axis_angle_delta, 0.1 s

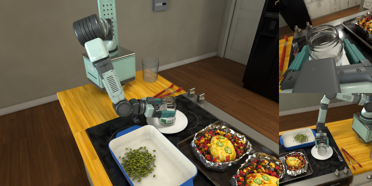R 493 9 90, 35 90 -26, 93 -36 0, 94. Camera 990 -536 611, -68 52 -52, 62 78 -2

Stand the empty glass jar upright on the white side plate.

position: 0.0 -0.1 -0.1; rotation: -0.77 0.64 -0.03 0.2; gripper: 9.4
